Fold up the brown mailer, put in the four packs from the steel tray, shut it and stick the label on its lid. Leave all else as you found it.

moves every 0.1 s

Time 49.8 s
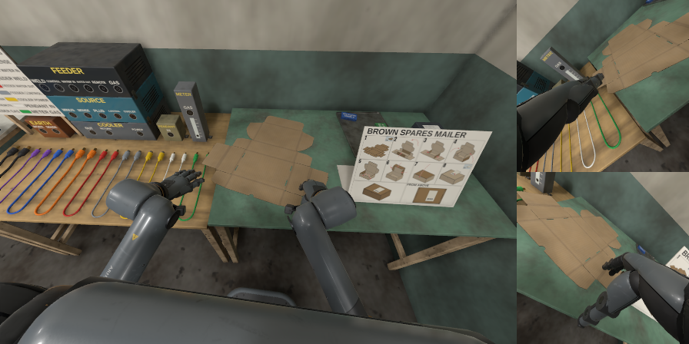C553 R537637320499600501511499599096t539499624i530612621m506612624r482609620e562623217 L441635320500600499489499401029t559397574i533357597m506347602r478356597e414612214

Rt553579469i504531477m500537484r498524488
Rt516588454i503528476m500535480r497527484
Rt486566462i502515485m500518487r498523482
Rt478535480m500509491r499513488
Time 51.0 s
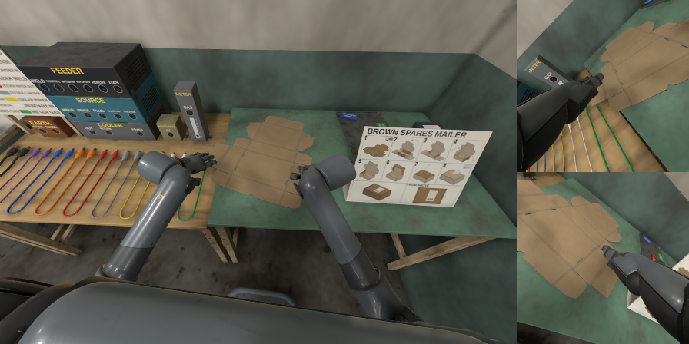C553 R543637336496599485519516597027t559603574i533640600m506653602r478644597e570622239 L446640347500600500481500402028t559397574i533357597m506347602r478356597e414617239

R516499540489506503500e500488551 L513509559502505499500
R515499540490506503500e498485549 L513509559502505499500
R514501541490506502500e506479548 L513509559502506500500
R515503541490506502500e507476547 L514510560502506500500
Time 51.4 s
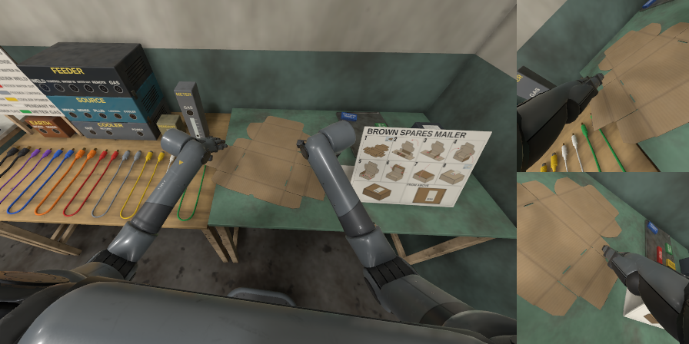C553 R549637354490594468527533591027t559603574i533640600m506653602r478644597e571615262 L452645373500600501473501404028t559397574i533357597m506347601r478356597e418615264

R516509536491506502500 L514511560502505499500
R512519528493505502500 L514513558502505499500
R507525517496503501500 L511521548503504500500
R503525506 L507532531503503500500
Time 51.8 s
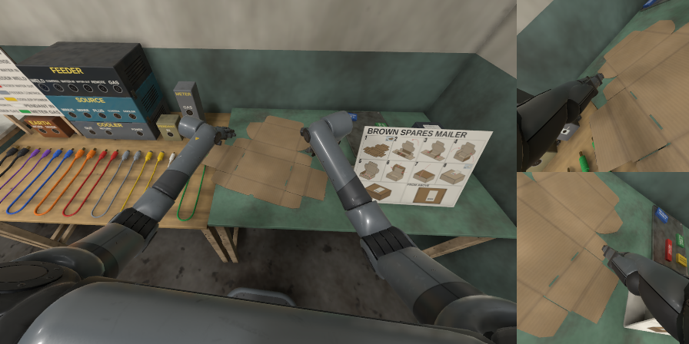C553 R553645364485590459531543585027t559603574i533640600m506653602r478644597e570607275 L457653396501600502467502406028t559397574i533357597m506347601r478356597e426607284

R500522500 L504536515
R499517499 L501530505
R500511499 L500519500
R500505499 L500509499
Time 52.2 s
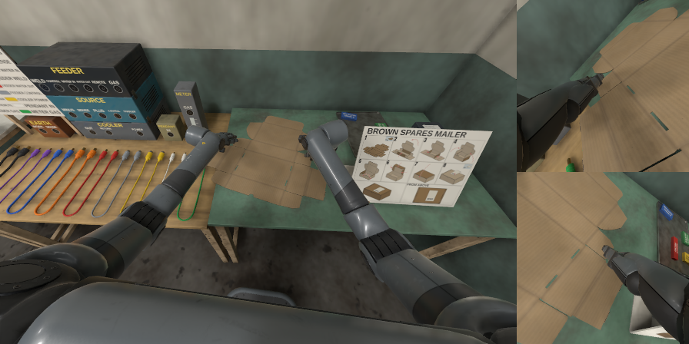C553 R554652364486591460531543585027t559603574i533640600m506653602r478644597e569608274 L457663398501600503466503406028t559397574i533357597m506347601r478356597e431606288

hold
hold
hold
R498512501 L498510501494500502500
R496524501 L496519502490500504500
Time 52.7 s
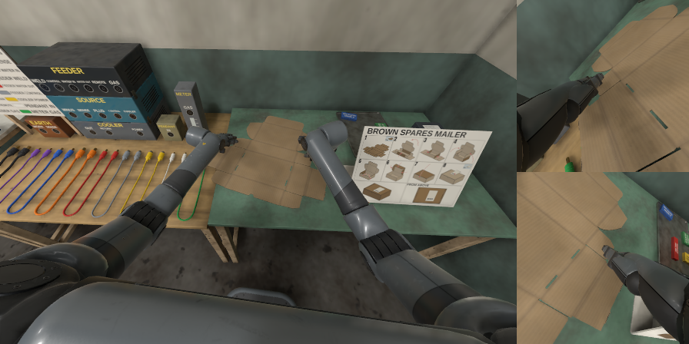C553 R553654365486591460531542585027t559603574i533640600m506653602r478644597e569608274 L457665399500600500466500406028t559397574i533357597m506347601r478356597e432605290

R497526501 L497518502493500503500
R499520501e503499500 L499514500
R500511500 L500508499
hold
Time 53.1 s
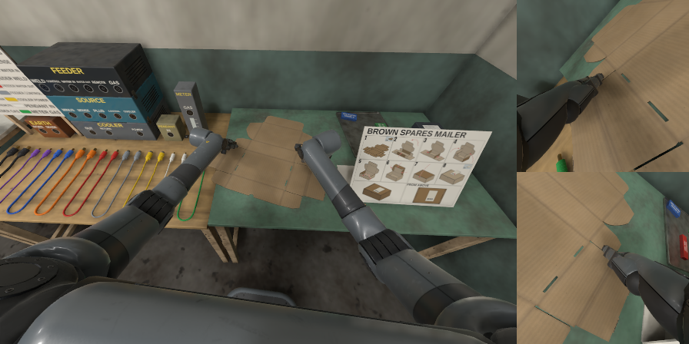C553 R552661365486591461531541586027t559603574i533640600m506653601r478644597e569608274 L456672399497600494466493406028t559397574i533357597m506347601r478356597e436602294

hold
hold
hold
hold
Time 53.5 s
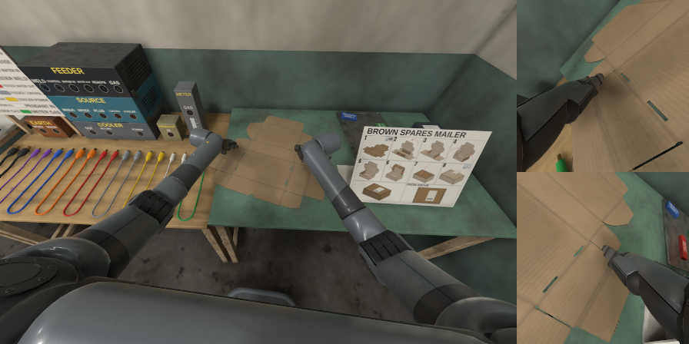C553 R552662365487592462531540586027t559603574i533640600m506653602r478644597e570609274 L456672399497600494466493406028t559397574i533357597m506347601r478356597e436602294

R499503494 L497499492498499500500
R497501489 L495498482497499501500
R496500483498499501500 L494494474494498502500
R496500479498497501500 L494491469490497503500
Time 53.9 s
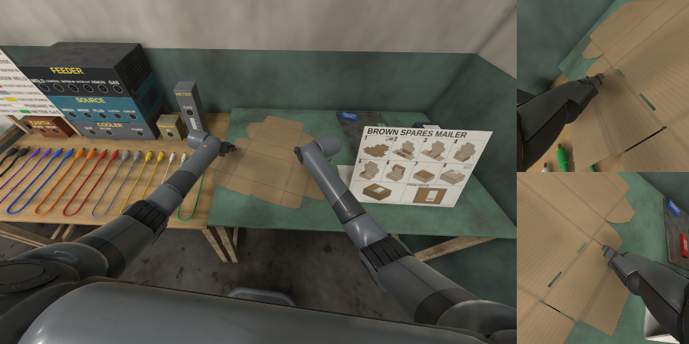C553 R551662361486591462531540586028t559603574i533640600m506655599r478644597e570611269 L454670391496599489468488406029t559397574i533357597m506347601r478356597e431606288

R498500476498496501500m500497504 L494490467489497504500
R498501475498496501500m500496504 L495492466490496503500
R498501474498496500500m500496504 L495493466490496503500
R498501474498496500500m500496505 L495493466490496503500
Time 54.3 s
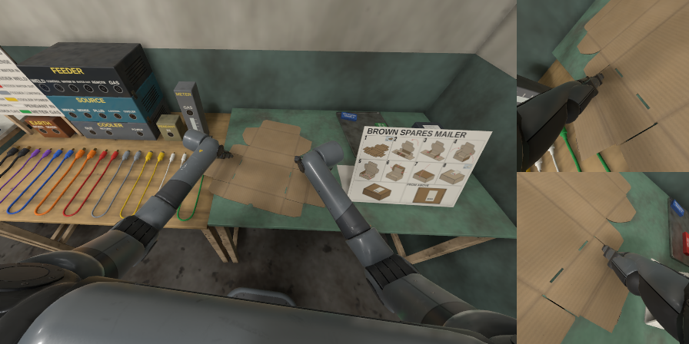C553 R550661351489591461525541588027t559603574i533640600m506654600r478644597e572615261 L452666376493596475474474407029t559397574i533357597m506346600r478356597e426610280

R498501474498496501500 L495494465492496502500m500502502
R498501475498495501500m500496505 L495496464493496501500
R498501474498495500500m500496504 L495497464493496501500m500502502
R498501474498496500500 L495497464494496501500m500502503
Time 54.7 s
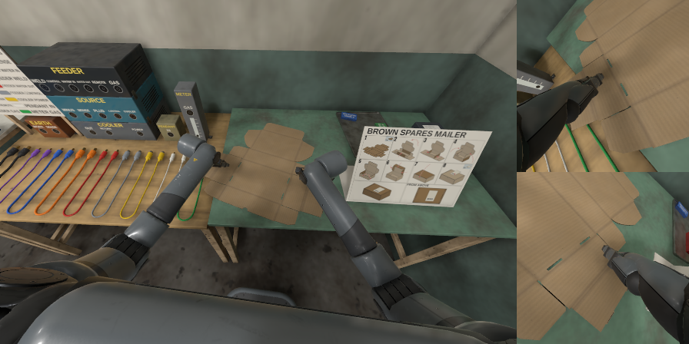C553 R549661341492591460519541589027t559603574i533640600m506653601r478644597e574618252 L450664360493593465480464409029t559397574i533357597m506346600r478356597e422614270

R498502474498496501500m500496504 L495497464494495501500
R498502474498495501500 L495498465494495501500
R497501474498495500500m500496505 L495499464496496501500
R497501474498495500500e507501481 L495501463497496500500
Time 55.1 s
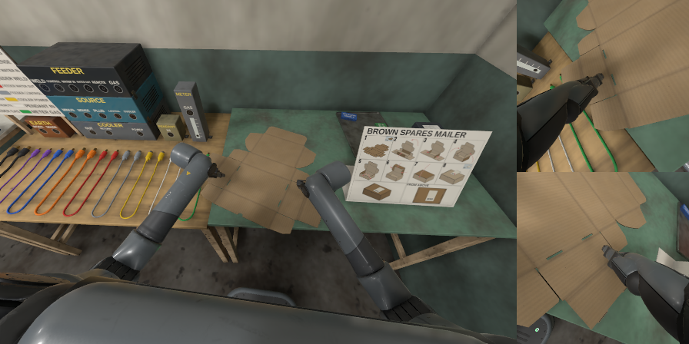C553 R549661330494591460513541590027t559603574i533640600m506653601r478644597e576620242 L448662345494591460487460409029t559397574i533357597m506346601r478356597e419617258

R497501474498496500500 L495502463498496500500m500502502
R497502475498496501500 L496502463498496500500
R497502477498496501500 L496502464498496500500
R497501479498496500500 L496502465498496500500m500503503
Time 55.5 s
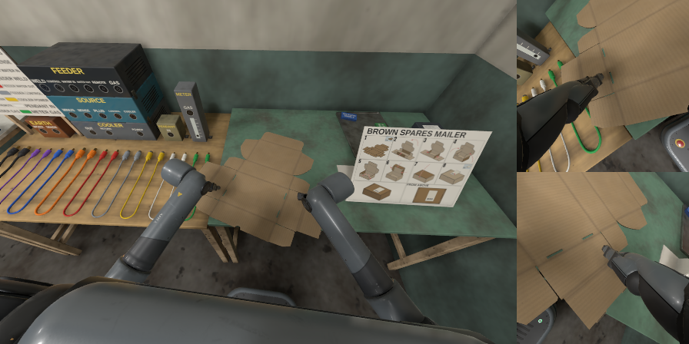C553 R547661320497591460507541591027t559603574i533640600m506653601r478644597e579620234 L446662329497591459493459409029t559397574i533357597m506346601r478356597e417618243

R498501483498497500500 L496502471498497500500
R498502487498497500500m500496504 L497502478498498500500
R499502492 L499502488
hold
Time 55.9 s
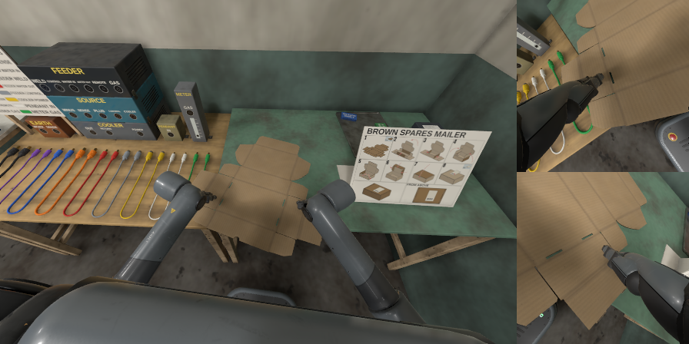C553 R547662315499591459504541591027t559603574i533640600m506653602r478644597e580620229 L445662319498591459496459409028t559397574i533357597m506348602r478356597e416618233

L500502500
Lm500502503
L500501500499500500500
L501502499m500502502
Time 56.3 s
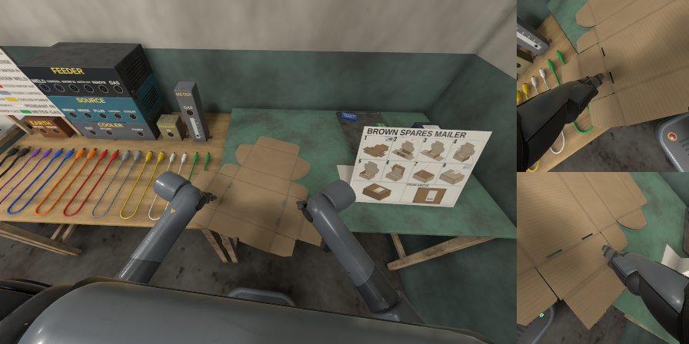C553 R547662315499591459504541591027t559603574i533640600m506653602r478644597e580620229 L445662319498591459496459409028t559397574i533357597m506348602r478356597e416618233

R501501500498499501500 L502502494499498500500
R502501500498497501500 L502502489499497500500m500501502
R502502499498496500500 L503501486499496500500
R501502499498495500500m500497503 L504501486499496500500
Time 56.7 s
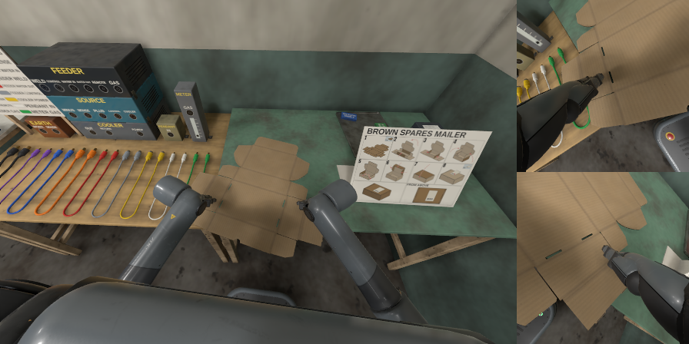C553 R547661315500591459501541591027t559603574i533640600m506652602r478644597e581620229 L446662315500591459500459409029t559397574i533357597m506346601r478356597e417617229

R501502500498495500500m500498503 L503501487499496500500m500502502
R500501500498495500500 L502501487499496500500
R500502500498495501500m500498502 L502501486498496500500m500502502
R501502500498495501500 L503501486498496499500m500501501
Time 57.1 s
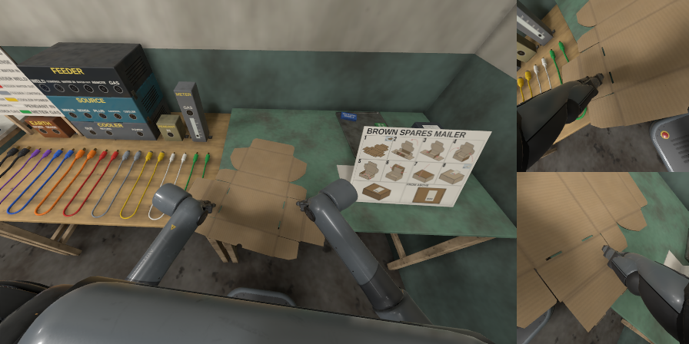C553 R548661315503591460495540591026t559603574i533640600m506652603r478644597e582619230 L447662309502591459506458409029t559397574i533357597m506347601r478356597e418617223

R501502500498496501500 L503502487499496500500m500502502
R501502500498495500500m500499501 L503501487499496500500m500502502
R501502500498495500500 L503501486499496500500m500503503
R500502500498495501500 L503501486499496500500m500503503
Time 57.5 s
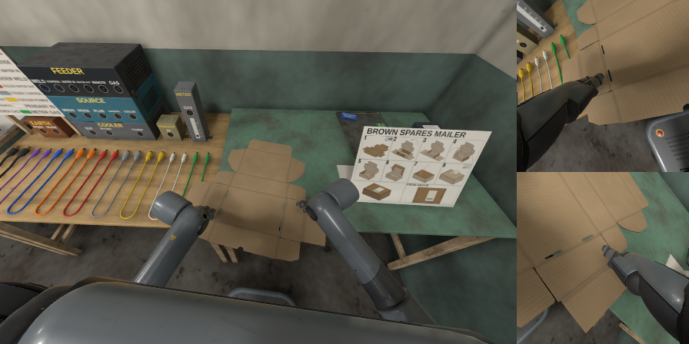C553 R549661315505591460490540591026t559603574i533640600m506651603r478644597e583619230 L449662303505591459512458410029t559397574i533357597m506347601r478356597e420616217

R500502500498495501500 L503501487499496500500
R501501500497495500500m500500501 L503501487499496499500
R501501500497495500500m500501500 L503501487499496499500
R501502500498495500500 L503502487499496500500
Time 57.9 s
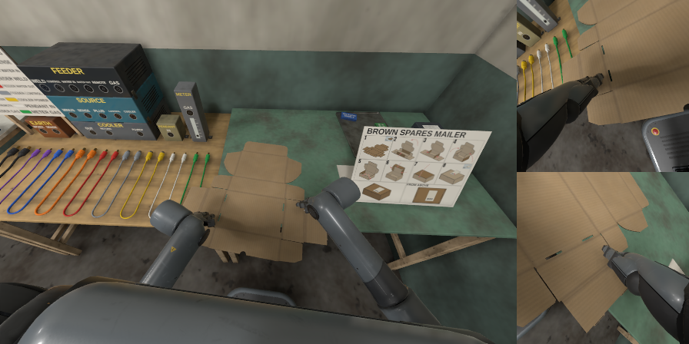C553 R550661316508591460484541590027t559603574i533640600m506653602r478644597e585618231 L450662297508591459517459411029t559397574i533357597m506347601r478356597e421614211

R501502501498495500500 L503502486499497500500m500503503
R501502501498495501500 L503501486499496500500
R501502500498495501500 L503501486499496500500m500503504
R501502500498495500500m500499500 L503501488499497500500
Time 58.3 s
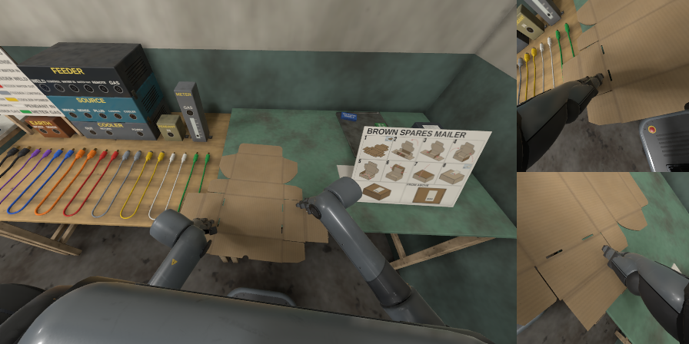C553 R550661316510591461479541589027t559603574i533640600m506653602r478644597e586618231 L452662291510591460522459412029t559397574i533357597m506347601r478356597e423611204

Rm500499500 L502501493499498500500
L500501497
Rm500501498
hold
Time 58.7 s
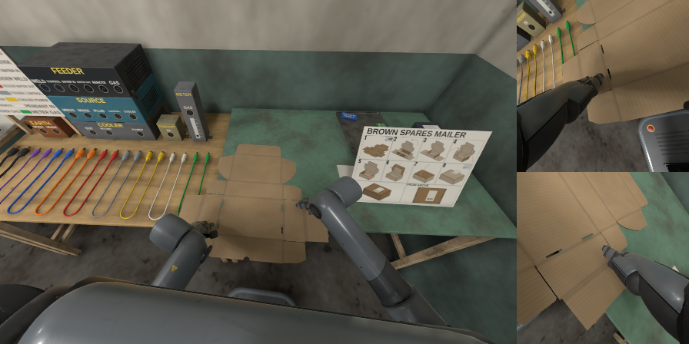C553 R551661316511591461477540589026t559603574i533640600m506652603r478644597e586617232 L452662289510591460524459412029t559397574i533357597m506347601r478356597e423610202

R500500498m500501497 L501499500
R500491499m500501496 L506487502500501499500
R501482503499498501500 L515477505503502500500
R508487514505496503500m500502496 L531487511508505501500m500499499e501506511
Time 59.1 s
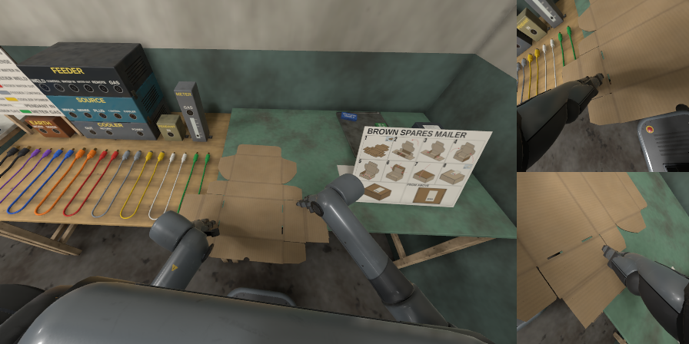C553 R551657316511591461476541588027t559603574i533640600m506652601r478644597e587617233 L455657290510592462522461411027t559397574i533357597m506350605r478356597e424611203

R516500525511494504500m500501500 L547504515512508501500m500498497e503509514
R519510530513493505500m500498503 L553513517514509501500m500498497
R519516531514492506500m500499502 L554515518514510501500
R519518530514492506500 L554515518514510500500m500499499
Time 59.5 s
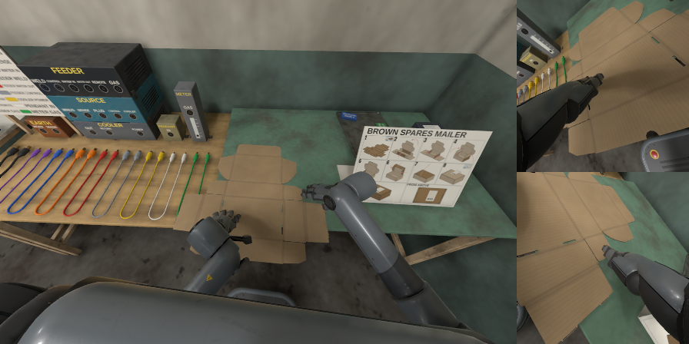C553 R557660329507597478464522590027t559603574i533640600m506652602r478644597e590615233 L476661298504598479511479403028t559397574i533357597m506348602r478356597e427615210

R518518529514493505500 L553516517515509500500
R515516526513494505500 L552515516515509500500
R513513522511495504500 L549514515513509500500e513510523
R511510517509496503500 L539512513511507500500e506508526
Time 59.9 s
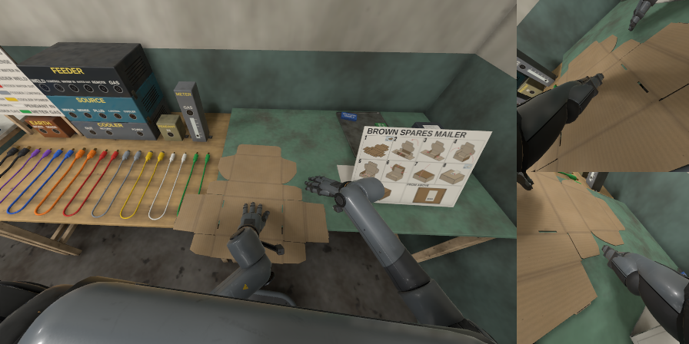C553 R564667341501600497454503589027t559603574i533640600m506653601r478644597e592614235 L498667306500600499497499400029t559397574i533357597m506347601r478356597e433620219

R508508513507497503500 L528509510508505500500e499506525
R504504507 L514505505e497503516
hold
L500500500501500499500
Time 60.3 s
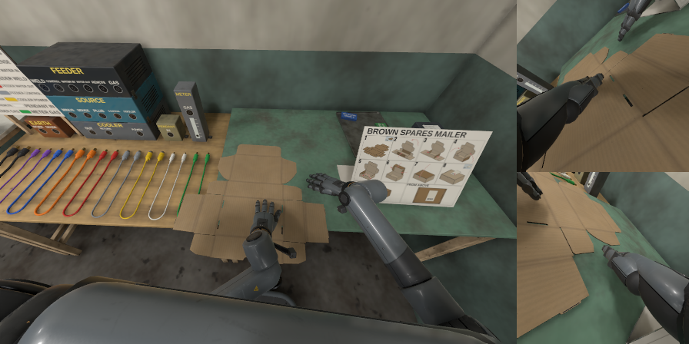C553 R566669345498600503452497588027t559603574i533640600m506653601r478644597e593614235 L506670309500600506493506400029t559397574i533357597m506347601r478356597e433622226

L500500500
hold
L500502500501500500500
L499507502506500500500
